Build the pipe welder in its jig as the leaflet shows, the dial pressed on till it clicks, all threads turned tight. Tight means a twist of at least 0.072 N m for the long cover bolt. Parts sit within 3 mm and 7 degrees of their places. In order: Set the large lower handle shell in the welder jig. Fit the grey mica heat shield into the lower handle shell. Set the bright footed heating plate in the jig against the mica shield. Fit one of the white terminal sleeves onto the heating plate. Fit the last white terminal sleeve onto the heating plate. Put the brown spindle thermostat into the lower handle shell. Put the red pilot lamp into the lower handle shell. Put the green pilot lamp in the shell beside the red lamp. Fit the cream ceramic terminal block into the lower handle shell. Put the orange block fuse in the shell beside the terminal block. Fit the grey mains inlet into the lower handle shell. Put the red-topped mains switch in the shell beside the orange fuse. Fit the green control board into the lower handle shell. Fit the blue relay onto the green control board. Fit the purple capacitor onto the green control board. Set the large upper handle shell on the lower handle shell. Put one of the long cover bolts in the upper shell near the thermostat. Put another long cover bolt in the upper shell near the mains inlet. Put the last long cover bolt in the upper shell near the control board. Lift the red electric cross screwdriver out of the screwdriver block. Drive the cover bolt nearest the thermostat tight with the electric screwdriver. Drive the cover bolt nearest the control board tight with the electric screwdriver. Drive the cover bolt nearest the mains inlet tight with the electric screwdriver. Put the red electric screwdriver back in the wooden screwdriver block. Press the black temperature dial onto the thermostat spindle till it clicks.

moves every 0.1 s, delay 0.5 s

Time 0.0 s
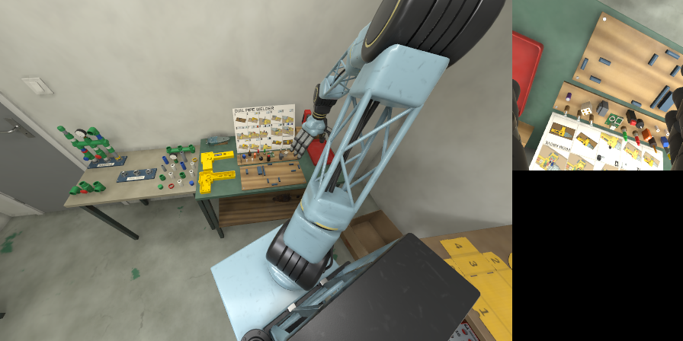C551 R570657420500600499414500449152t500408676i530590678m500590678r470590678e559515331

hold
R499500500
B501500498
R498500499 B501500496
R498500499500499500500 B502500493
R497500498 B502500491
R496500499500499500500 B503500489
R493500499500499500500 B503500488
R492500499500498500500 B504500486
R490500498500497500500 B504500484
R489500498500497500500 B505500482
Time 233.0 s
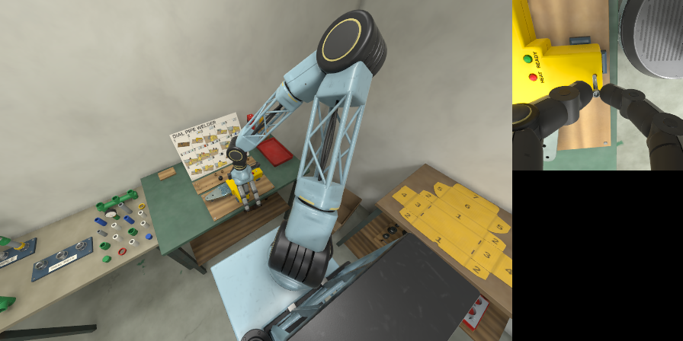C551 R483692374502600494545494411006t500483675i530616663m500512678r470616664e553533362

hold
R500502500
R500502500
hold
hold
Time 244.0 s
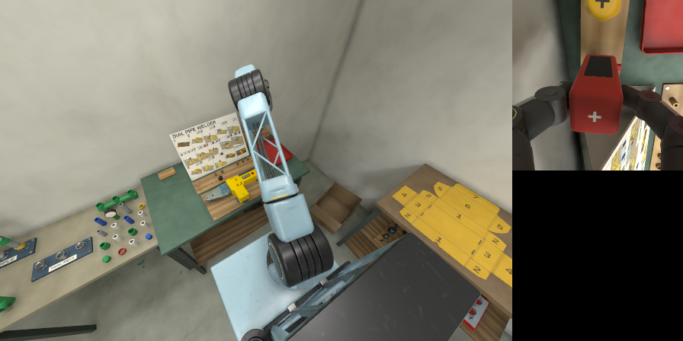C551 R490673502498600504545505411035t500469675i530603673m500528677r470604672e494570388

R495482472e498467477
R492492460i500497501
R490498449500500500500
R488499444
R488500442i500498501
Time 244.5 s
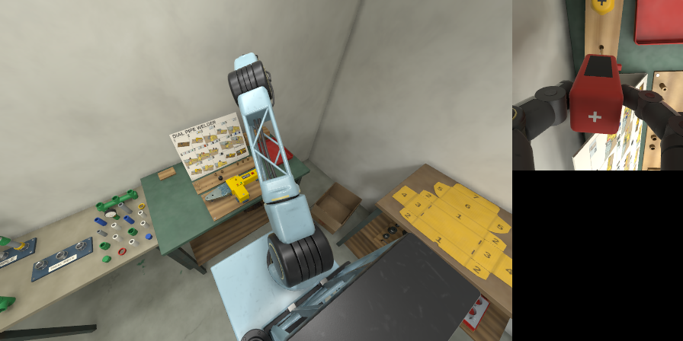C551 R490654501498600505545505411035t500469675i530599675m500528677r470595676e495562385

R489499442
R489499443
R489499443
R488500443
R488500443499500499500
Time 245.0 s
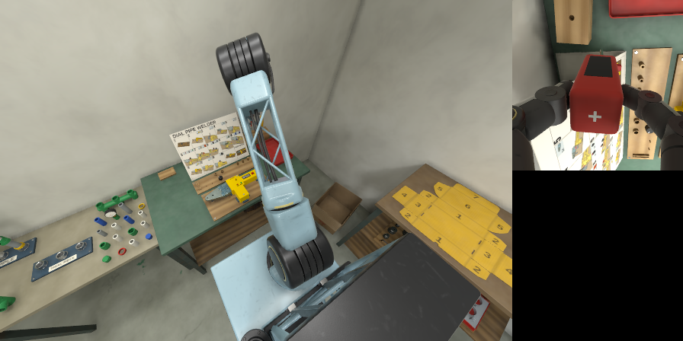C551 R486651478497600506544506411035t500469675i530596676m500528677r470594677e492543368

R488500443
R489499443
R489499443
R489499443
R489500446
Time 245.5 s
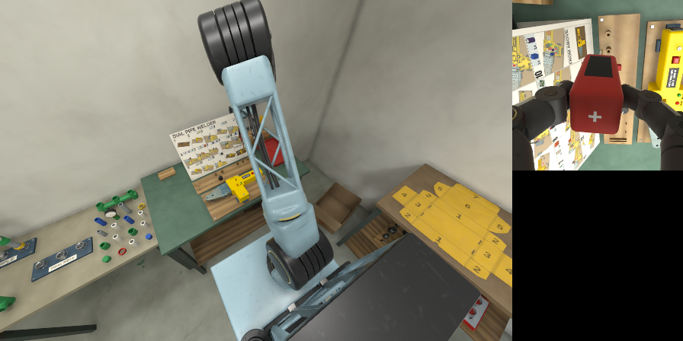C551 R479652448497600506545506411035t500469675i530595676m500528677r470594677e490526347

R490500453
R493502467
R496504481
R498506493
R499506498
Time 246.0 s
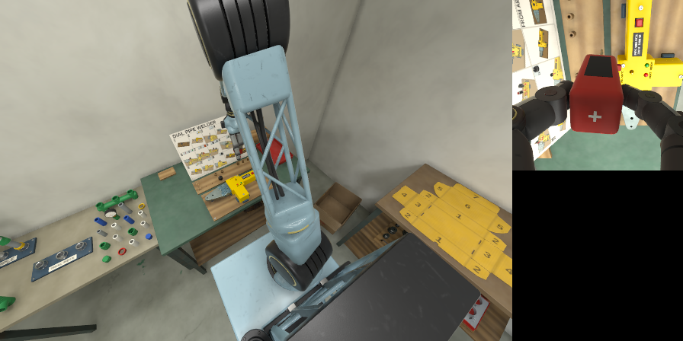C551 R474652419498600506545506411035t500469675i530595676m500528677r470594677e493514326

R500506500
R500504500
R500502500
R500500500
hold
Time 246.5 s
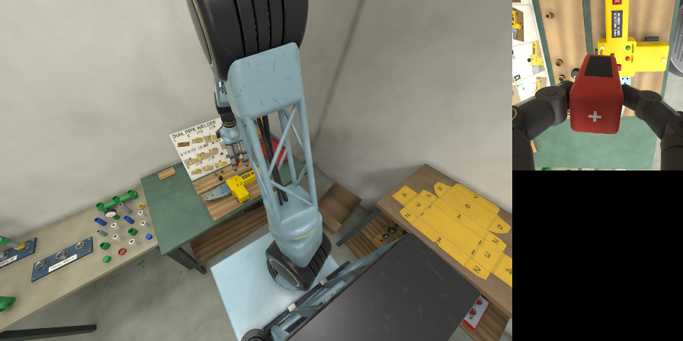C551 R471655406498600505545506411035t500469675i530595676m500528677r470594677e496510317

hold
R500499500500500499500
R500499501
R500500501
R500502501
R500503500
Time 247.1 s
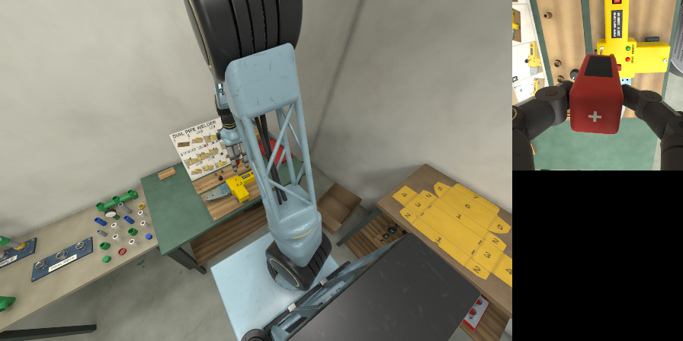C551 R471657406498600505545505411035t500469675i530595676m500528677r470594677e494511318

R500503500
R500502500
R500504500
R500506500
R500507499
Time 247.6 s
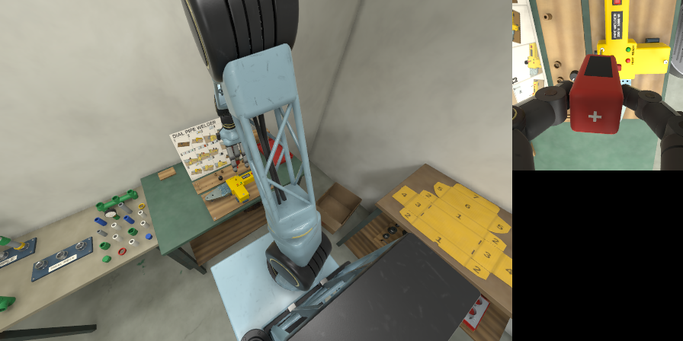C551 R471657406499600505545505411035t500469675i530595676m500528677r470594677e494512319

R500508499
hold
hold
hold
hold
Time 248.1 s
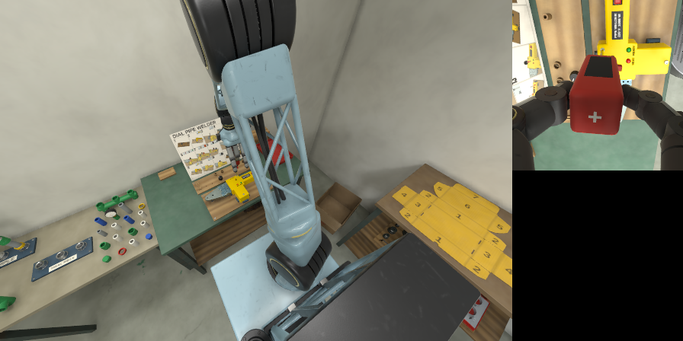C551 R471658407499600505545505411035t500470675i530595676m500528677r470594677e493512320

hold
hold
R500507500
hold
R500507500
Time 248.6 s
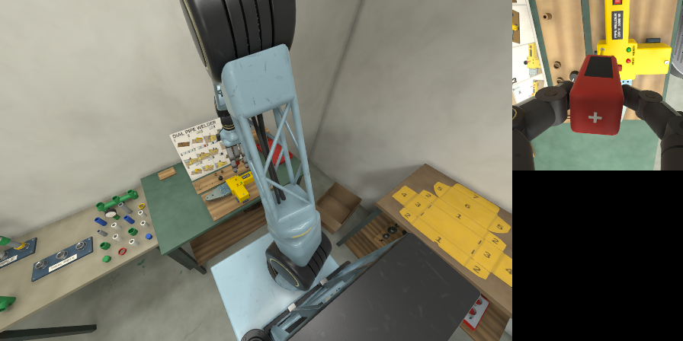C551 R471658407499600505545505411035t500470675i530595676m500528677r470594677e493512320

hold
R501507500
hold
R500507499
hold
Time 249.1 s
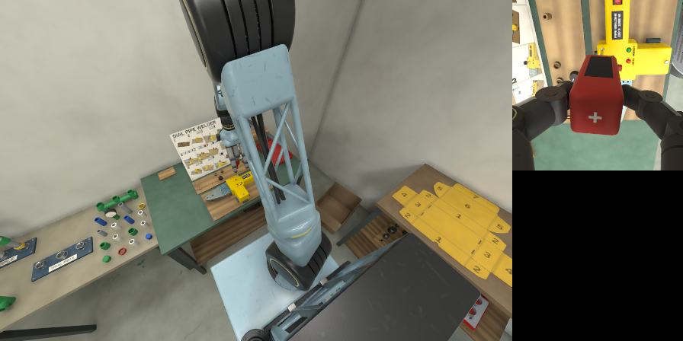C551 R471658407499600505545505411035t500470675i530595676m500528677r470594677e493512320

R500507500
hold
R500507500
hold
hold
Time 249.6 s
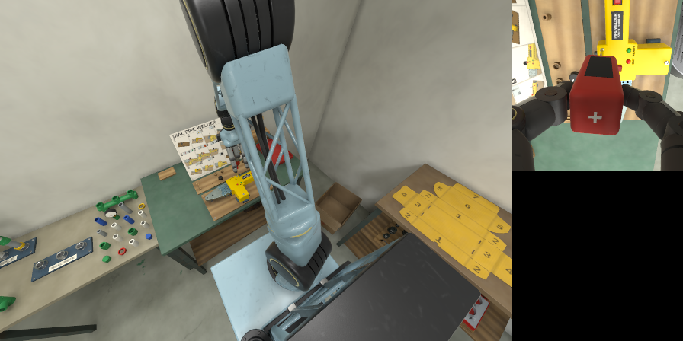C551 R471659407499600505545505411035t500470675i530595676m500528677r470594677e493512320

R500507500
hold
hold
R500504500
R500501500
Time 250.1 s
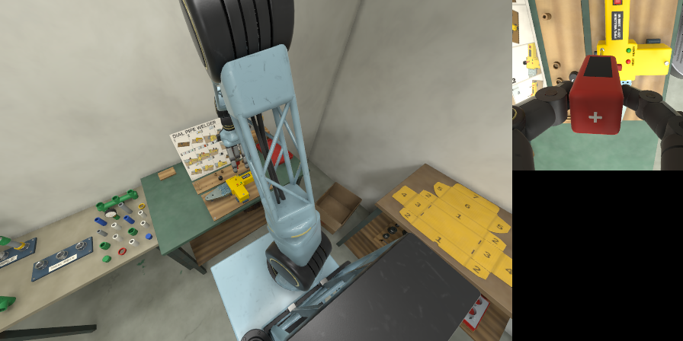C551 R471659407499600505545505411035t500470675i530595676m500528677r470594677e493512321

R500500500
hold
R501500500501498500500
R501500500501493500500
R501500500500491500500
R500500500500491500500
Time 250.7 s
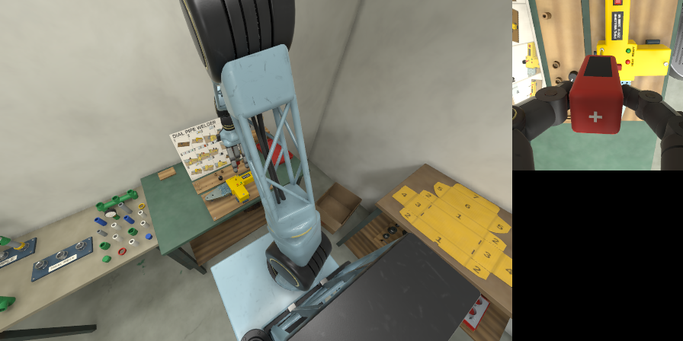C551 R471659406499600505546505411035t500470675i530595676m500528677r470594677e493512320

R500499501
R500498500501498500500
R500496500
R500494500
R501495500500500501500
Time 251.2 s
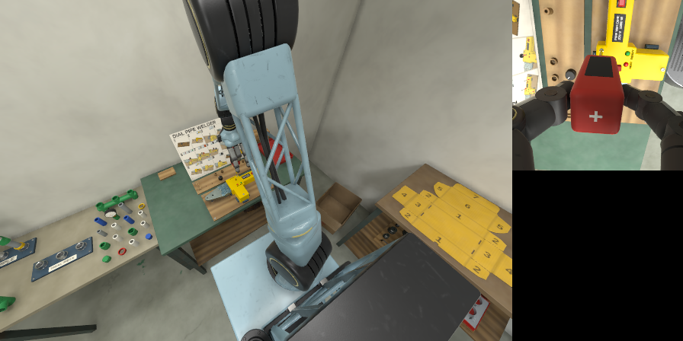C551 R471659406499600505555504417035t500470675i530595676m500528677r470594677e494512320

hold
hold
hold
R500495497
R502491493500501500500
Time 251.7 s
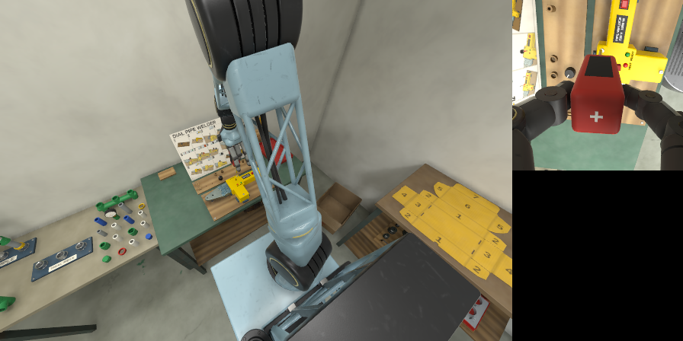C551 R471657406499600505558505419035t500470675i530595676m500528678r470594677e495511319

R507491481500503500500
R512494469500504500500
R516496456500506500500
R517496451500507500500
R513496463
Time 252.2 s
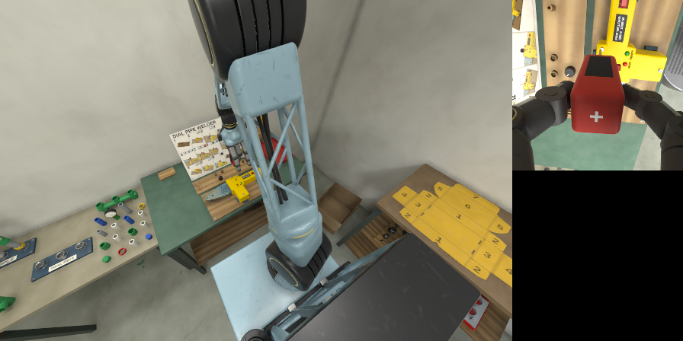C551 R471656406498600505558505419035t500470675i530595676m500528678r470594677e496511319

R507498480499503499500
R503499492
R502499493499501500500
R503498491500501500500
R503498491500501500500e502498493
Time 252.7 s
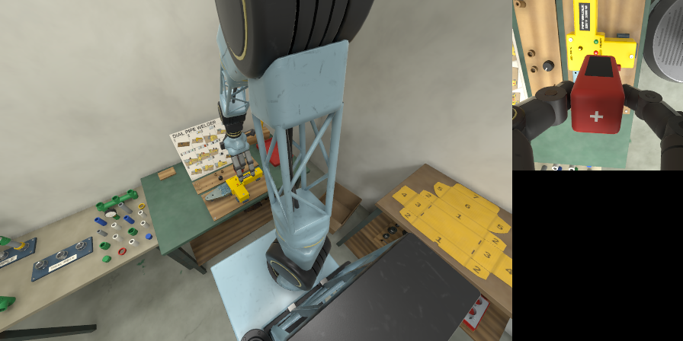C551 R478654387498600506550506414035t500470675i530595676m500528678r470594677e506505306

R502498492499501500500e499498492
R502498492499501500500e499499492
R504499492e500499491
R504499491500501500500e500499491
R503499491500501500500e500499491
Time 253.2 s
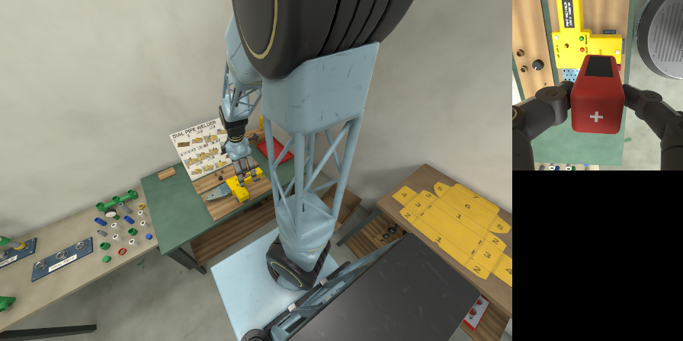C551 R480653382499600506548505412035t500470675i530595676m500528678r470594677e510504301

R503500491500502500500e499499491
R503502490e499500492
R502504493500501499500e495500495
R501506497e491501499
R501507500
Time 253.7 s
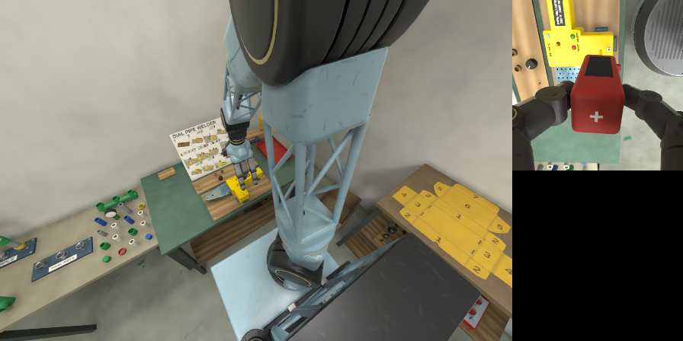C551 R481653377499600505546505411035t500470675i530595676m500528678r470594677e510503297

R501506500
R500503500
R500501500
hold
hold
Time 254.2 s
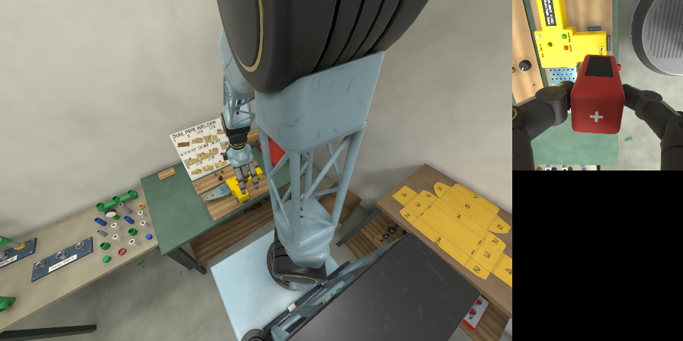C551 R482655374500600505545505411035t500470675i530595676m500528678r470594677e508503294

R499499501
R498499501499500499500
R499500501
R500502500
R500502500
R500502500
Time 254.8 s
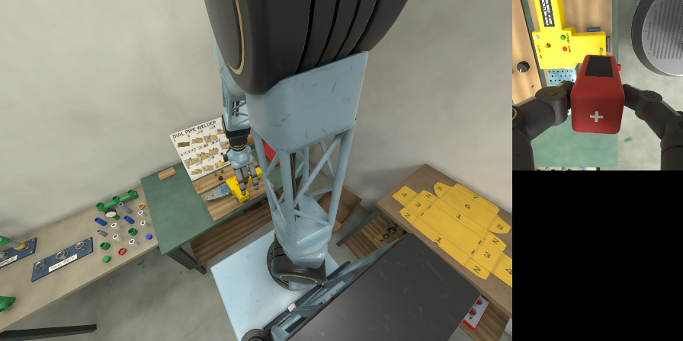C551 R482657374500600505545505411035t500470675i530595676m500528678r470594677e505504295

R500504500
R500506500
R500508499t500526490m500458480
R500509499
R501509499
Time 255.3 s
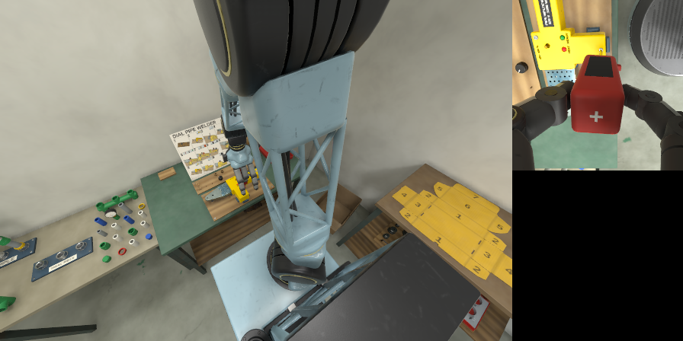C551 R482658374500600504545503411035t500470675i530595676m500528678r470594677e503504295

hold
hold
hold
hold
R501509499
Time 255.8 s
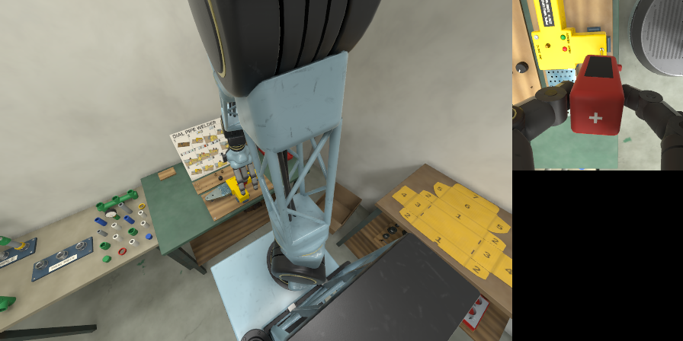C551 R482658375500600504545504411035t500470674i530595676m500528677r470594677e502504296

hold
hold
hold
hold
hold
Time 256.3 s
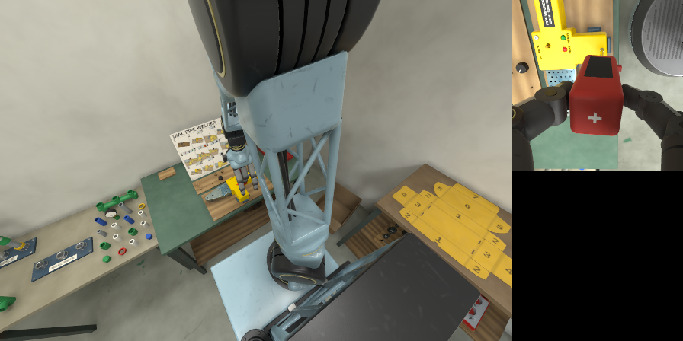C551 R482658375500600504545504411035t500470674i530595676m500528677r470594677e502504296

R500508499
hold
hold
R501508499
hold
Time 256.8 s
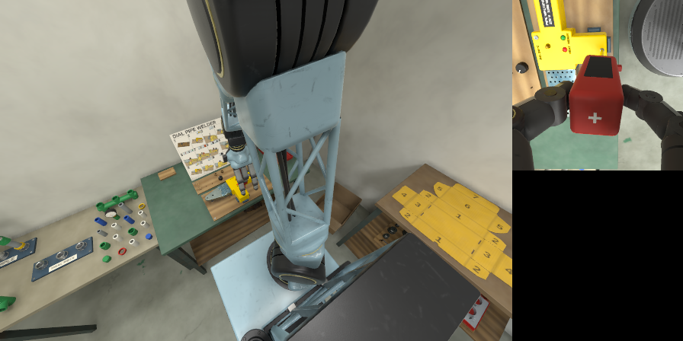C551 R482659375500600504545504411035t500470674i530595676m500528677r470594677e501505296

R501508499
hold
hold
hold
hold
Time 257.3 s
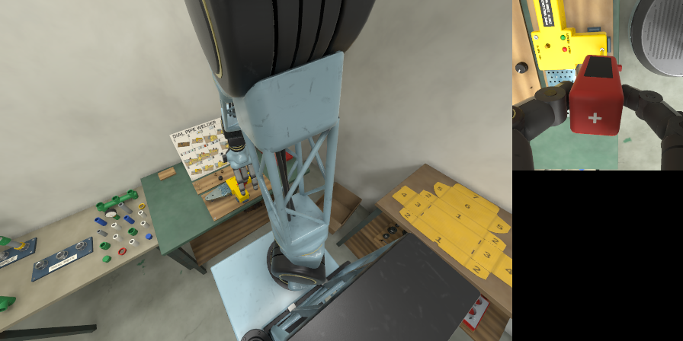C551 R481659375500600504545504411035t500470674i530595676m500528677r470594677e501505296

hold
R500505499
R500502499
R500501499
hold
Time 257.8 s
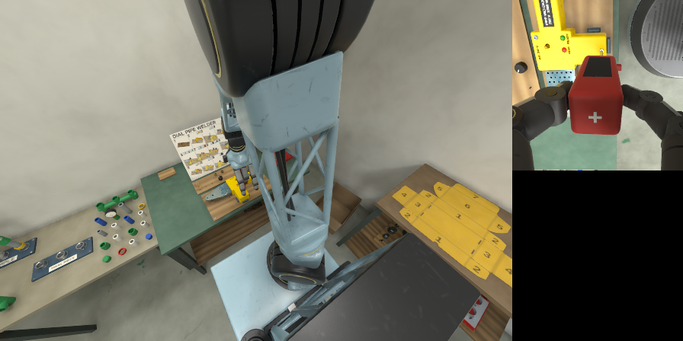C551 R482659375500600504546504411035t500470674i530595676m500528677r470594677e501505296

R501501499500498500500
R501501499500494500500
R501501500500491500500
R501501500500491500500
R500500500500494500500
